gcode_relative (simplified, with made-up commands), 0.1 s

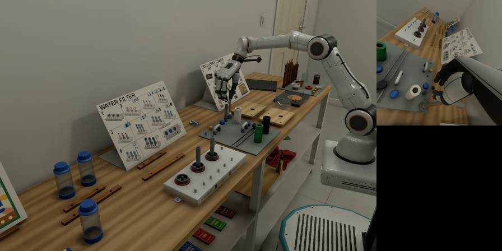R 697 -131 934, 0 0 -100, 48 88 0, 25, tips 21 43 177, 34 90 178, 9 90 178, -14 57 94, -30 55 85. Base. Camera 296 1364 1517, 35 -83 -44, -92 -39 0

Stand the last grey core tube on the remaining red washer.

G91 G1 X0.5 Y1.9 Z-7.0 A0.0 B0.0 C0.0 S25.3
